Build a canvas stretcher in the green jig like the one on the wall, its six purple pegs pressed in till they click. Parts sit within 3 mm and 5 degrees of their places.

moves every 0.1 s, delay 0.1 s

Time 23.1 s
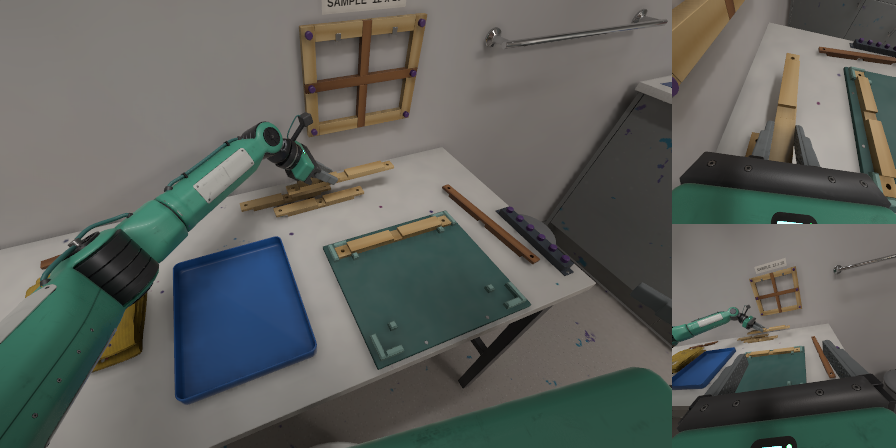C546 R605583306451510587587504549110e599630189 L499624411570566529537501407029e418591312

L500481494
L503479489
L507480478
L511482467
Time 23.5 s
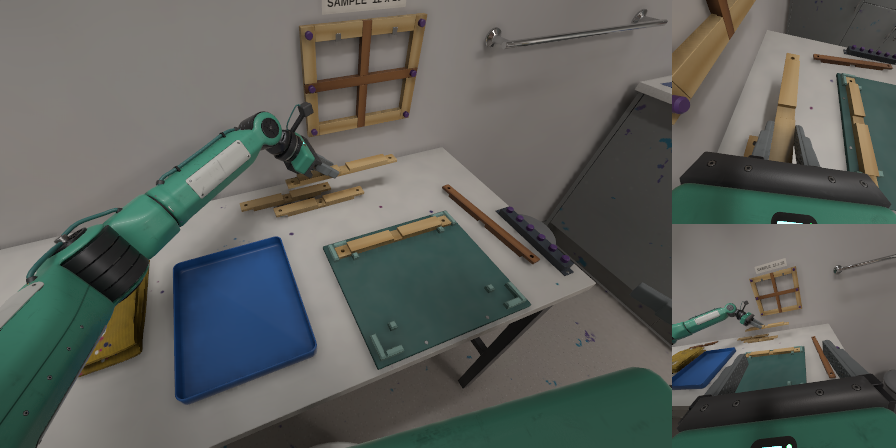C546 R605583306451510587587504549110e599630189 L500616408570566529537501407029e415589312

L514483461e477500493
L515484460e480498494
L514485463e484498495
L512487467
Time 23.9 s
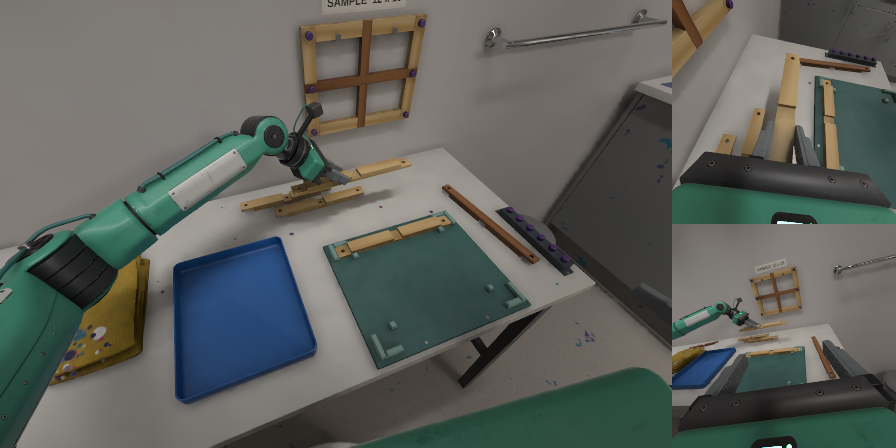C546 R605583306451510587587504549110e599630189 L506609392570565529538502407029e405588309

L508490475
L505493483
L502496491
hold
